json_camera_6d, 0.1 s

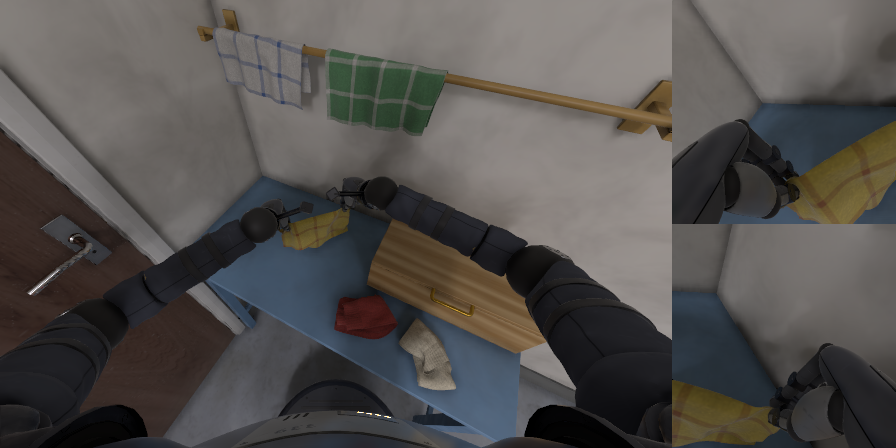R 26 -57 760, -21 51 84, -16 -86 48, 0, tips 15 36 125, 20 49 125, 4 48 125, -13 47 122, -27 49 110. L -144 2 740, 16 46 87, 31 82 -49, 0, tips 15 -37 125, 22 -50 125, 4 -49 126, -13 -47 122, -28 -49 109. Base. Head 0 52. Camera 720, 0 -61 -79
{"right": {"position": [0.026, -0.057, 0.760], "rotation": [-0.964, 0.033, -0.264, -0.161, -0.861, 0.482], "gripper": 0.000, "thumb": [0.015, 0.036, 0.125], "index": [0.020, 0.049, 0.125], "middle": [0.004, 0.048, 0.125], "ring": [-0.013, 0.047, 0.122], "little": [-0.027, 0.049, 0.110]}, "left": {"position": [-0.144, 0.002, 0.740], "rotation": [0.938, -0.345, 0.013, 0.307, 0.817, -0.488], "gripper": 0.000, "thumb": [0.015, -0.037, 0.125], "index": [0.022, -0.050, 0.125], "middle": [0.004, -0.049, 0.126], "ring": [-0.013, -0.047, 0.122], "little": [-0.028, -0.049, 0.109]}, "base": [0.000, 0.000, 0.000], "head": [0.000, 0.909]}

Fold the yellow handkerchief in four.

{"right": {"position": [0.023, -0.057, 0.759], "rotation": [-0.975, -0.003, -0.224, -0.108, -0.871, 0.480], "gripper": 0.000, "thumb": [0.017, 0.056, 0.119], "index": [0.020, 0.040, 0.121], "middle": [0.005, 0.044, 0.123], "ring": [-0.013, 0.047, 0.122], "little": [-0.027, 0.049, 0.110]}, "left": {"position": [-0.150, -0.011, 0.737], "rotation": [0.950, -0.312, -0.018, 0.265, 0.835, -0.481], "gripper": 0.000, "thumb": [0.017, -0.058, 0.117], "index": [0.020, -0.038, 0.120], "middle": [0.005, -0.042, 0.122], "ring": [-0.013, -0.048, 0.122], "little": [-0.028, -0.049, 0.109]}, "base": [0.000, 0.000, 0.000], "head": [0.000, 0.909]}
